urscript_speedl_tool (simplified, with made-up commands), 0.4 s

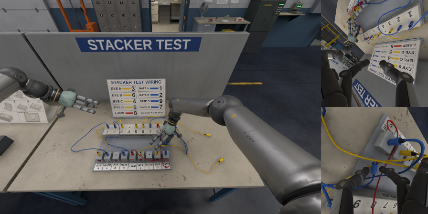R 32 736 407, -26 90 -36, -72 -43 -54, 23, tips 0 -22 145, 23 103 129, 0 19 147, -23 102 129. L -363 476 476, 72 65 22, -62 49 61, 23, tips 0 21 145, 23 -102 129, 0 -19 147, -23 -99 133. Base. Head 0 45. Camera 790, 0 71 70, 100 0 0

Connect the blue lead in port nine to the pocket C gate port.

right: speedl(in_tool([0.000, 0.000, 0.000, 0.00, 0.00, 0.00]), a=5)
right: rq_move(228)
right: set_thumb([0.000, 0.016, 0.000])
right: set_index([0.000, 0.000, 0.000])
right: set_middle([0.000, -0.012, 0.000])
right: set_ring([0.000, 0.000, 0.000])
left: speedl(in_tool([0.000, 0.000, 0.000, 0.00, 0.00, 0.00]), a=5)
left: rq_move(209)
left: set_thumb([0.000, 0.000, 0.000])
left: set_index([0.000, 0.000, 0.000])
left: set_middle([0.000, 0.000, 0.000])
left: set_ring([0.000, 0.000, 0.000])
set_base([0.000, 0.000, 0.000])
set_head([0.00, 0.00])
